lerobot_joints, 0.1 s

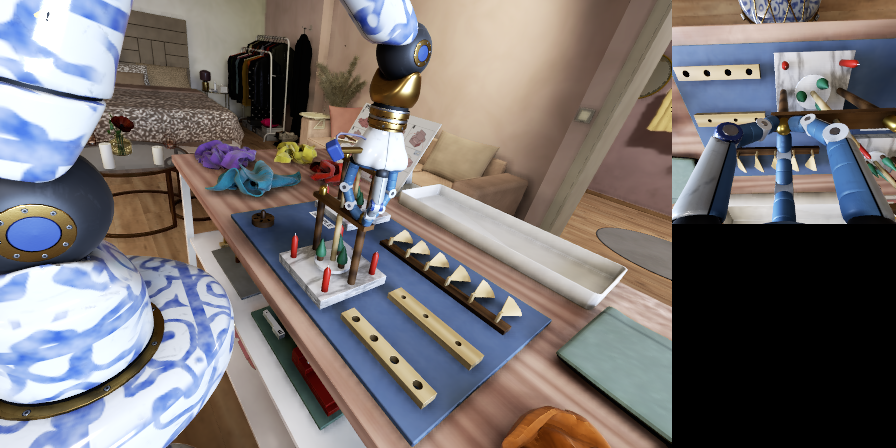R joints -9 15 -7 109 2 57 -59, 464 24 182, -2 0 -100, 49 87 -1, 10, tips 0 -14 146, 12 7 146, -9 6 145. Torso joints 526. Base. Camera 129 -324 408, 54 70 -47, 82 -55 14
{"j1.pos": -8.9, "j2.pos": 14.8, "j3.pos": -6.7, "j4.pos": 109.1, "j5.pos": 2.4, "j6.pos": 57.3, "j7.pos": -59.3, "grip.pos": 7, "thumb_x.pos": 0.0, "thumb_y.pos": -14.4, "thumb_z.pos": 146.1, "index_x.pos": 11.7, "index_y.pos": 7.0, "index_z.pos": 145.5, "middle_x.pos": -9.3, "middle_y.pos": 5.6, "middle_z.pos": 145.5, "t1.pos": 526.4, "forward.pos": 0.0, "left.pos": 0.0, "turn_left.pos": 0.0}

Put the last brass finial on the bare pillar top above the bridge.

{"j1.pos": -8.9, "j2.pos": 14.7, "j3.pos": -6.7, "j4.pos": 109.0, "j5.pos": 2.4, "j6.pos": 57.6, "j7.pos": -59.4, "grip.pos": 0, "thumb_x.pos": 0.0, "thumb_y.pos": -8.3, "thumb_z.pos": 143.1, "index_x.pos": 3.8, "index_y.pos": 2.0, "index_z.pos": 141.7, "middle_x.pos": -1.2, "middle_y.pos": 1.0, "middle_z.pos": 141.7, "t1.pos": 526.3, "forward.pos": 0.0, "left.pos": 0.0, "turn_left.pos": 0.0}
